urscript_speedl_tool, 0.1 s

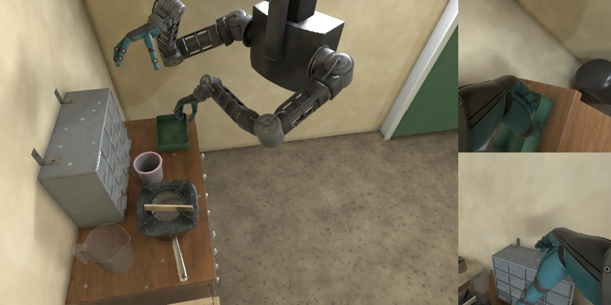R -294 518 828, -6 76 -65, -91 -31 -28, 96, tips 15 -12 123, 21 106 124, 4 106 125, -13 107 122. L -201 917 1013, -16 94 -29, 93 4 -37, 26, tips 15 -26 124, 21 -68 126, 4 -67 125, -12 -67 122. Base. Camera 958, 0 75 66, 100 0 0

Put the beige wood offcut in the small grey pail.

speedl(in_tool([0.000, 0.000, 0.000, 0.00, 0.00, 0.00]), a=5) # right
rq_move(0) # right
set_thumb([0.000, 0.000, 0.000]) # right
set_index([0.000, 0.000, 0.000]) # right
set_middle([0.000, 0.000, 0.000]) # right
set_ring([0.000, 0.000, 0.000]) # right
speedl(in_tool([-0.101, 0.053, -0.185, 0.00, 0.00, 0.00]), a=5) # left
rq_move(186) # left
set_thumb([0.000, 0.000, 0.000]) # left
set_index([0.000, 0.000, 0.000]) # left
set_middle([0.000, 0.000, 0.000]) # left
set_ring([0.000, 0.000, 0.000]) # left
set_base([0.000, 0.000, 0.00])
